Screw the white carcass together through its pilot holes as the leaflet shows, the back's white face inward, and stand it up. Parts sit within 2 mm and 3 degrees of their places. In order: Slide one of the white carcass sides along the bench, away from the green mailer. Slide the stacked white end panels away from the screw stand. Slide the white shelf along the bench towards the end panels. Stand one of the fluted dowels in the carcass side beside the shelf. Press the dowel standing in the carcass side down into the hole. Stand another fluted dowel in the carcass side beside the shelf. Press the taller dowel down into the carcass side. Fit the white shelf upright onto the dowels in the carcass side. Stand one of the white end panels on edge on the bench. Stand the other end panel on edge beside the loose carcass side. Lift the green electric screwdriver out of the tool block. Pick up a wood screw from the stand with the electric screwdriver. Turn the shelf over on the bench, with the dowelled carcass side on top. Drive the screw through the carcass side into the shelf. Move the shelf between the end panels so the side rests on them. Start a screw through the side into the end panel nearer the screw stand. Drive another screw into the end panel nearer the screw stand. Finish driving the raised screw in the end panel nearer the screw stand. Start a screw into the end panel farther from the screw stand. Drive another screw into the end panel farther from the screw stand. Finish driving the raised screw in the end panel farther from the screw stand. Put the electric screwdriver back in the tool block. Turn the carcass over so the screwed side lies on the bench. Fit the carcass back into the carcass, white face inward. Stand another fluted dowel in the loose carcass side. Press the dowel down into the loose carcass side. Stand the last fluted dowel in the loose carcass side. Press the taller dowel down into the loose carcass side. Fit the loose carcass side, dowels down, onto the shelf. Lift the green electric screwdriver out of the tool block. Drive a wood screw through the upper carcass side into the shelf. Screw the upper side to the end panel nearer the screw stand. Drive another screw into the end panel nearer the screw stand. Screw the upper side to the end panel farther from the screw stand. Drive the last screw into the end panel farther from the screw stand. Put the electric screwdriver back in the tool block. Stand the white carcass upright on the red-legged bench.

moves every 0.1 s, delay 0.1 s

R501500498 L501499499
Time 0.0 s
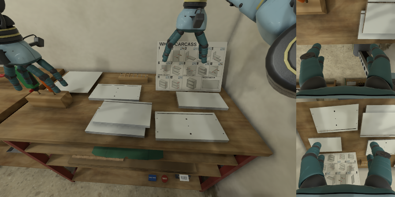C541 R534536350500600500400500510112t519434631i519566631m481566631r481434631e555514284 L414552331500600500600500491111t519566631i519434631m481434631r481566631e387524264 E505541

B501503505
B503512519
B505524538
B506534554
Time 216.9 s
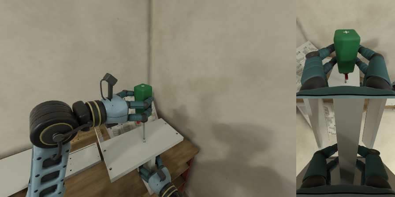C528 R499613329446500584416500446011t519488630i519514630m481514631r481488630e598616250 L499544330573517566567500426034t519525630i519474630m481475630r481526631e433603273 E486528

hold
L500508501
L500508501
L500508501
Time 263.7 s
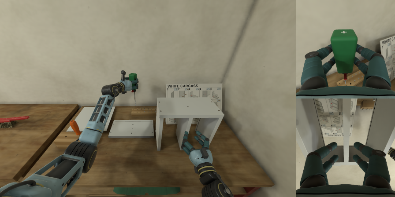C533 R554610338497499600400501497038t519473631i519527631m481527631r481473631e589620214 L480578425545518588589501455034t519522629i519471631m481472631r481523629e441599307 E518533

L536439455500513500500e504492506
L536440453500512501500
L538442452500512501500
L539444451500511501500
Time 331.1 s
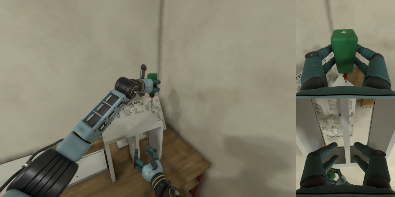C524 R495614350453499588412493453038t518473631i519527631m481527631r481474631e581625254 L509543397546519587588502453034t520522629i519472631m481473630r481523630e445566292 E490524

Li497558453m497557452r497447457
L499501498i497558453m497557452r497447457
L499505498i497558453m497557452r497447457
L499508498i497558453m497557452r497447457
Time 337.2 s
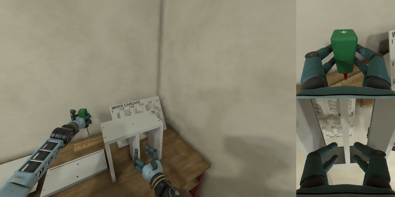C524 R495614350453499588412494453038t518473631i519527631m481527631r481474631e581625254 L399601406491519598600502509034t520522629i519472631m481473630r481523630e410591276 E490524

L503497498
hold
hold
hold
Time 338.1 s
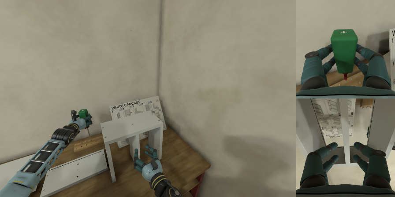C524 R495614350453499588412494453038t518473631i519527631m481527631r481474631e581625254 L400603407491518598600502509034t520522629i519472631m481473630r481523630e411592276 E490524

L501511499
L500507498
L501504497
hold
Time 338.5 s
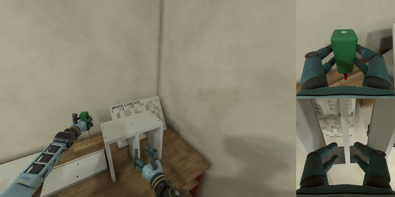C524 R495614350453499588412494453038t518473631i519527631m481527631r481474631e581625254 L400608407491518598600502509034t520522629i519472631m481473630r481523630e413592276 E490524

L502501496
hold
L503500497
L503501498
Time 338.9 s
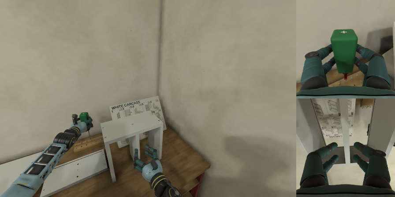C524 R495614350453499588412494453038t518473631i519527631m481527631r481474631e581625254 L400608407491518598600502508034t520522629i519472631m481473630r481523630e413593276 E490524

L503501499
L502501500
L501502500
L500502500
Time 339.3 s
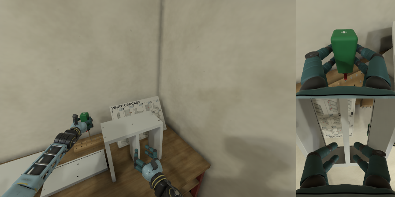C524 R495614350453499588412494453038t518473631i519527631m481527631r481474631e581625255 L400608407491518598600502509034t520522629i519472631m481473630r481523630e413593277 E490524

L500503499
hold
L501502497
hold
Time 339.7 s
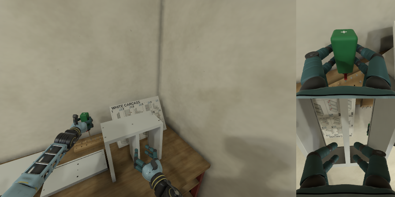C524 R495614350453499588412494453038t518473631i519527631m481527631r481474631e581625255 L400609407491518598600502509034t520522629i519472631m481473630r481523630e413592277 E490524

hold
L500498498
L500494499e503502500
L500487499e502502500
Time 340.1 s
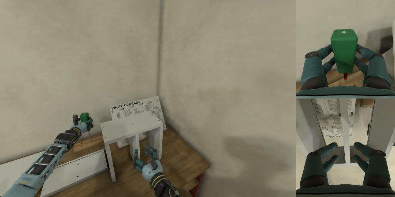C524 R495614350453499588412494453038t518473631i519527631m481527631r481474631e581625255 L400609407491518598600502509034t520522629i519472631m481473630r481523630e413593277 E490524

L501480498e501501500
L501473497e498498500
L501470497e496495500
L501471497e496494501
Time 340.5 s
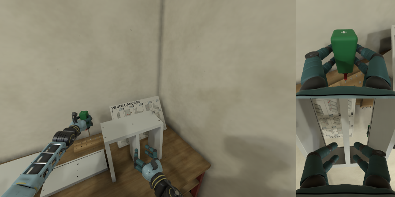C524 R495614350453499588412494453038t518473631i519527631m481527631r481474631e581625254 L400605407491518598600502508034t520522629i519472631m481473630r481523630e414594276 E490524

L501473498e496493502
L502477499501500500500e498494502
L502482498e497494502
L502488498e499496502
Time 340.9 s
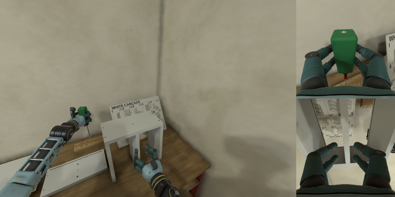C524 R495614350453499588412494453038t518473631i519527631m481527631r481474631e581625254 L400597407491518598600502509034t520522629i519472631m481473630r481523630e412592276 E490524

L501493498
hold
hold
hold
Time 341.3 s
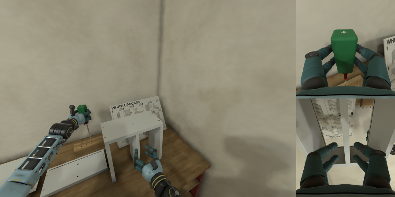C524 R495614350453499588412494453038t518473631i519527631m481527631r481474631e581625254 L400594407491518598600502509034t520522629i519472631m481473630r481523630e411591276 E490524

L507491497502503500500
L514483495504506499500
L524472493506511498500
L532463491508515497500
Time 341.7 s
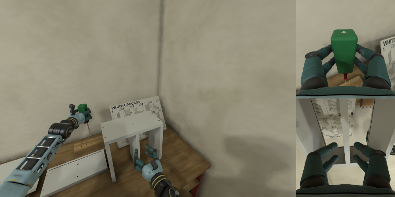C524 R495614350453499588412494453038t518473631i519527631m481527631r481474631e581625254 L402592406495515599600501505034t520522629i519472631m481473630r481523630e411591276 E490524

L541453488510519497500
L549446486511521496500
L556442483511522497500
L560440482511522497500
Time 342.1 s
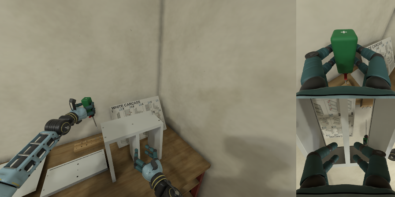C524 R495614350453499588412494453038t518473631i519527631m481527631r481474631e581625254 L415578404514505599599498486034t520522629i519472631m481473630r481523630e405588273 E490524

L563441480510521498500
L566442478509520498500
L568444477508518499500
L570445476507517500500
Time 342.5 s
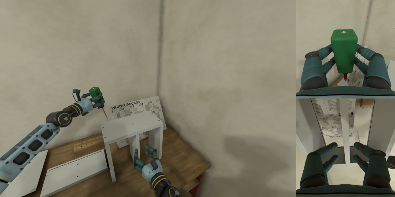C524 R495614350453499588412494453038t518473631i519527631m481527631r481474631e581625254 L434560398535495594594498465034t520522629i519472631m481473630r481523630e401582273 E490524

L571447476505515501500
L573450475503513502500
L574453475501511503500
L576457475500509503500
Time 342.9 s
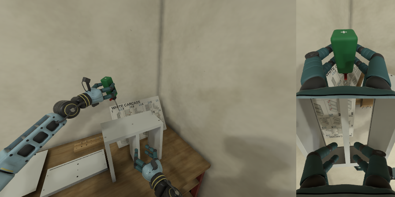C524 R495614350453499588412494453038t518473631i519527631m481527631r481474631e581625254 L456544392549491587587501451034t520522629i519472631m481473630r481523630e403578276 E490524

L578461476498507504500
L579465477496505504500
L581470478493502505500
L581476480491498506500
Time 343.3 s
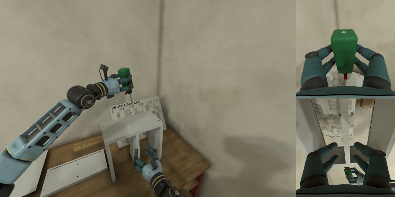C524 R495614350453499588412494453038t518473631i519527631m481527631r481474631e581625254 L480533385556495583583503444034t520522629i519472631m481473630r481523630e410573282 E490524

L579483483489494507500
L573489486488491507500
L561497489489489506500
L548503491491490505500
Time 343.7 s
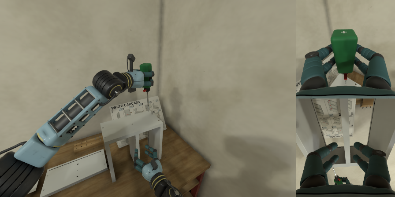C524 R495614350453499588412493453038t518473631i519527631m481527631r481474631e581625254 L504528380551509586586502449034t520522629i519472631m481473630r481523630e425565290 E490524

L531508493494492503500
L517511496496495502500
L507511497
L502509498
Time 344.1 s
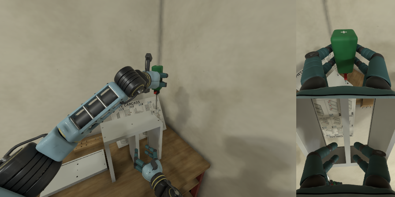C524 R495614350453499588412493453038t518473631i519527631m481527631r481474631e580625254 L514531379543517589590502456034t520522629i519472631m481473630r481523630e436561292 E490524

L500506498
hold
hold
hold
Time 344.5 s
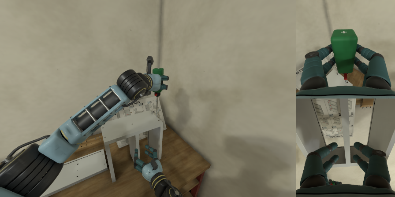C524 R495614350453499588412493453038t518473631i519527631m481527631r481474631e581625254 L514533379543518589590502456034t520522629i519472631m481473630r481523630e437562292 E490524

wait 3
L497499498
hold
hold
Li499558453m499557453r499447456
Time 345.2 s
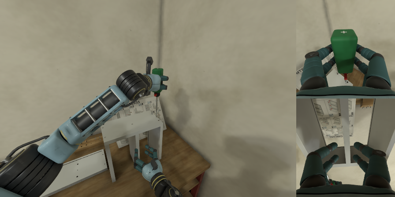C524 R495614350453499588412493453038t518473631i519527631m481527631r481474631e581625254 L514533379543518589590502456034t520522629i519472631m481473630r481523630e436562292 E490524

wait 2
L501500500
L503502501
L506504502
L507506503
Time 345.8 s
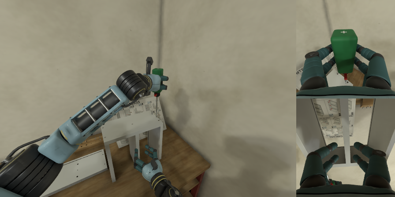C524 R495614350453499588412493453038t518473631i519527631m481527631r481474631e581625254 L514534379543518589590502456034t520522629i519472631m481473630r481523630e437562292 E490524

L508506503499500500500
L507506503
L505507501
L502508500
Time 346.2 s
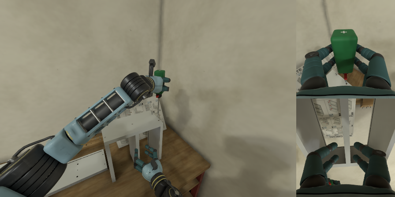C524 R495614350453499588412493453038t518473631i519527631m481527631r481474631e581625254 L517536381543518589590502456034t520522629i519472631m481473630r481523630e439562292 E490524

L500510499e502512499
L499511498e501513499
L499512498e499511499
L500511498
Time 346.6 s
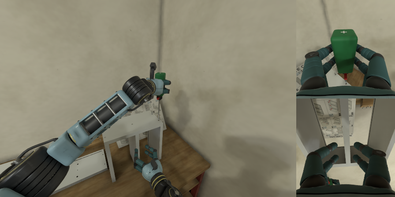C524 R495614350453499588412493453038t518473631i519527631m481527631r481474631e581625254 L517539381543518589590502456034t520522629i519472631m481473630r481523630e440565292 E490524

L500508498
hold
hold
hold
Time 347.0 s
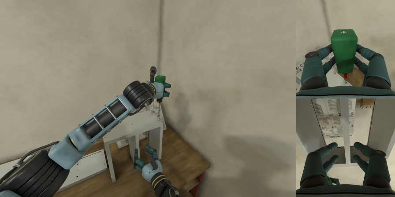C524 R495614350453499588412493453038t518473631i519527631m481527631r481474631e581625254 L518542381543518589590502456034t520522629i519472631m481473630r481523630e439567292 E490524

hold
L499503498
L499507498
L499509499
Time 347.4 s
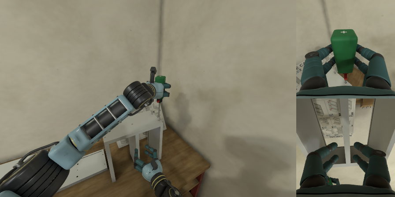C524 R495614350453499588412493453038t518473631i519527631m481527631r481474631e581625254 L518543381543518589590502456034t520522629i519472631m481473630r481523630e439567292 E490524

L499509500
L499509501
L499511502
L499512503
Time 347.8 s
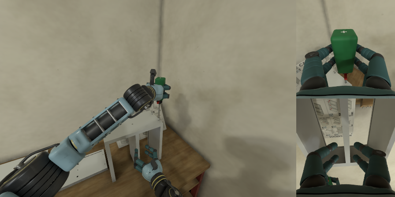C524 R495614350453499588412494453038t518473631i519527631m481527631r481474631e581625255 L518544382543517589590502456034t520522629i519472631m481473630r481523630e439569292 E490524

L499512504
hold
L500513504
hold
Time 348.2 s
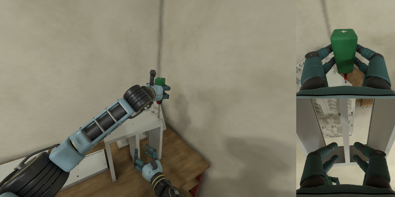C524 R495614351453499588412494453038t518473631i519527631m481527631r481474631e581626256 L518545382543517589590502456034t520522629i519472631m481473630r481523630e439569293 E490524

L500514504
hold
hold
hold
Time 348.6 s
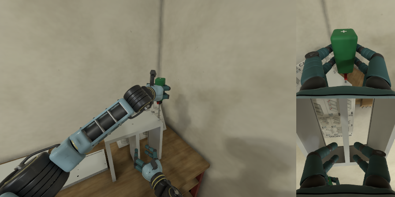C524 R495614351453499588412494453038t518473631i519527631m481527631r481474631e581626257 L518545382543517589590502456034t520522629i519472631m481473630r481523630e439569294 E490524

L499510505
L499507504
L499502504
L500498502
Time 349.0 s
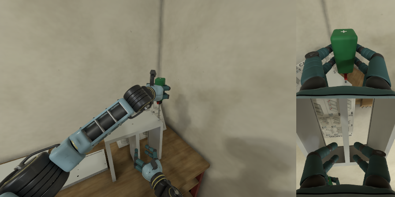C524 R495614351453499588412494453038t518473631i519527631m481527631r481474631e581626256 L518544382543517589590502456034t520522629i519472631m481473630r481523630e439569293 E490524

L500493501
L499488498
L498482496
L497477494
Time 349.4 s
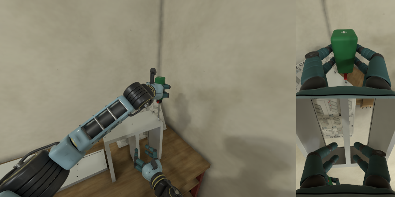C524 R495614350453499588412493453038t518473631i519527631m481527631r481474631e581625255 L517543382542519589590502456034t520522629i519472631m481473630r481523630e439567292 E490524

L494477493
L491479493
L489482493
L489485493
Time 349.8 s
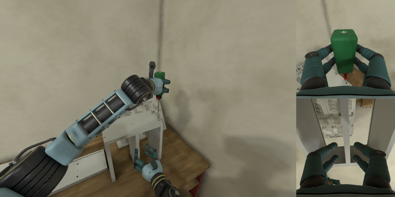C524 R495614350453499588412494453038t518473631i519527631m481527631r481474631e581625255 L516537381543519589590502456034t520522629i519472631m481473630r481523630e439564292 E490524

L492490494
hold
L498496497
hold
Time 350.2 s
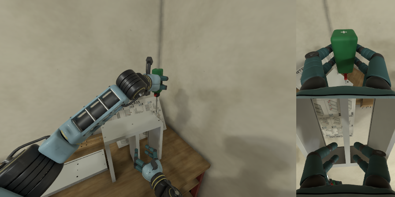C524 R495614350453499588412494453038t518473631i519527631m481527631r481474631e581625254 L514534379543519589590502456034t520522629i519472631m481473630r481523630e437562292 E490524

hold
hold
L501500499
L503502501
L506505502
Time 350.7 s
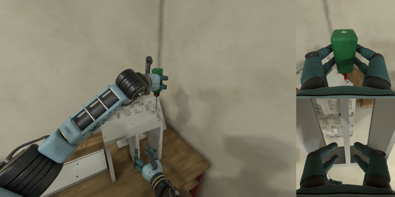C524 R495614350453499588412493453038t518473631i519527631m481527631r481474631e581625254 L514533379543518589590502456034t520522629i519472631m481473630r481523630e437562292 E490524

L508506503501500500500
L509507503
L508506502
L505507501
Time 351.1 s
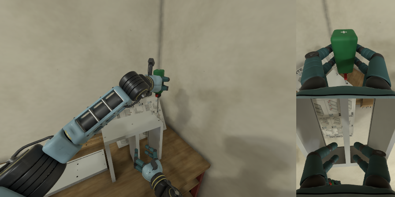C524 R495614350453499588412493453038t518473631i519527631m481527631r481474631e581625254 L516535381543518589590502456034t520522629i519472631m481473630r481523630e439563292 E490524

L502509499
L500511499
L500512498
L500511498
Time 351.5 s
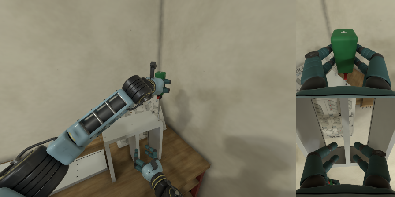C524 R495614350453499588412493453038t518473631i519527631m481527631r481474631e581625254 L517538381543518589590502456034t520522629i519472631m481473630r481523630e439564292 E490524

L500511498
L499508498
hold
hold
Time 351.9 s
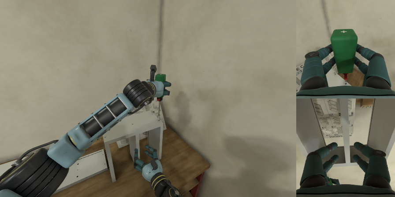C524 R495614350453499588412494453038t518473631i519527631m481527631r481474631e581625255 L518540381543517589590502456034t520522629i519472631m481473630r481523630e439566293 E490524

hold
hold
hold
hold
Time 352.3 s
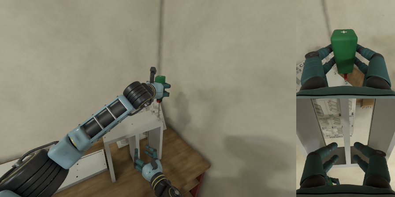C524 R495614350453499588412493453038t518473631i519527631m481527631r481474631e581625254 L517543381543518589590502456034t520522629i519472631m481473630r481523630e439566291 E490524

hold
hold
hold
hold
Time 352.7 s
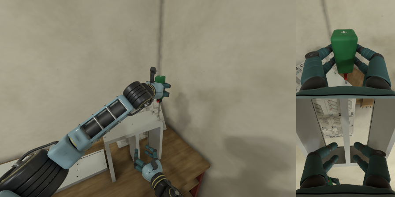C524 R495614350453499588412493453038t518473631i519527631m481527631r481474631e581625255 L517542382543518589590502456034t520522629i519472631m481473630r481523630e439567292 E490524

L499498497
hold
hold
hold
